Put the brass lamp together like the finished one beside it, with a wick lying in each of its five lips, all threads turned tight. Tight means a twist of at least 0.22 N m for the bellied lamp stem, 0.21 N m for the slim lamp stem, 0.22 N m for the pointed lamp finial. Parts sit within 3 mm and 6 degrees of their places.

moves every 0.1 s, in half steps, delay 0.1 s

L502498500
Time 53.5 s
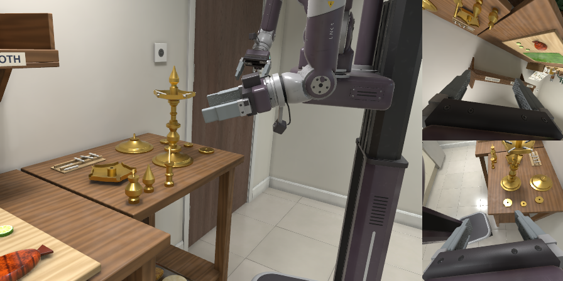C516 R540533583468573440410497544094e572425600 L499534431406532513491513401094e553447422

R502494500 L502494500
R502482500e500484500 L500482500e500484500
R502468502e498468502 L500468502e498470498
R500454502e500456500 L502454500e500456500
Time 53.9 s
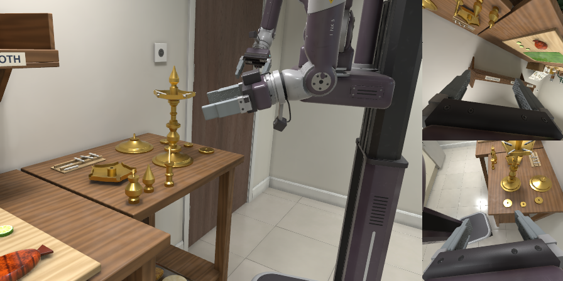C516 R540530582468573440410497544094e572423599 L499531431406532513491513401094e553445422

R500444500e505448491 L502444500e503446506
R502444500e505448493 L502444500e503446506
R502452500e502454498 L500450502e500452502
R500458502e500458502 L500458502e500458500
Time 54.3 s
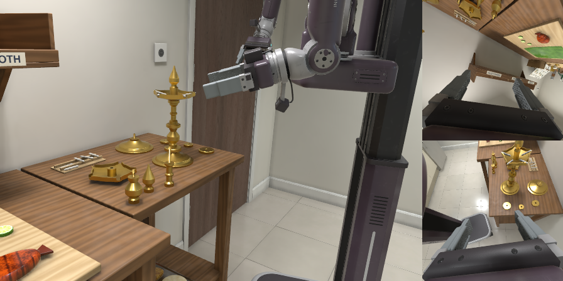C516 R540519583468573440410497544094e573413599 L499521431406532513491513401094e554434423

R500458500e500460502 L500458500e500460500
R502458500e498458502 L502458500e500460498
R502458500e498458502 L502458500e500460498
R502462502e497462506 L502462500e498464496
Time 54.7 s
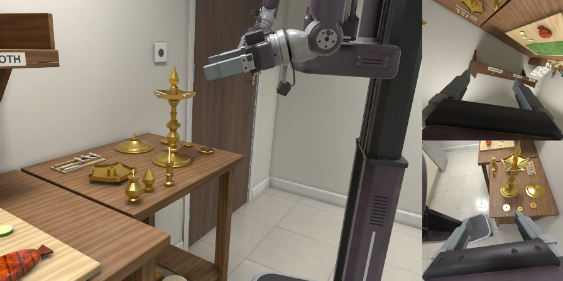C516 R540511583468573440410497544094e573404599 L499512431406532513491513401094e554426423

R500474502e493472509 L500472500e497474492
Re495488507
hold
hold
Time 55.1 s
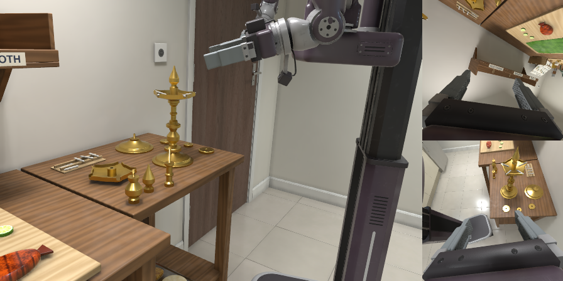C516 R540506583468573440410497544094e572398600 L499508431406532513491513401094e553420422

hold
hold
R502498500 L502498502 B501502502
B504510511
B508524526
